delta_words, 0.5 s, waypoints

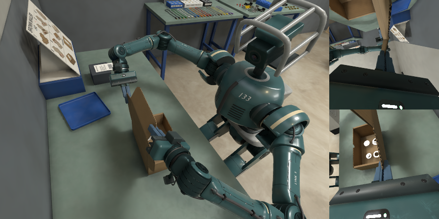R -112 554 592, 27 71 -65, -93 1 -38, 2. L 3 453 361, -48 23 85, -81 -47 -33, 2. Base. Camera 717, 6 71 70, 100 -9 0

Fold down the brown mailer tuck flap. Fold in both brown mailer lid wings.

R near 1 tipaway 0 close 2 L right 10 down 11 away 4 tipnear 8 tipleft 20 close 1 B500500500
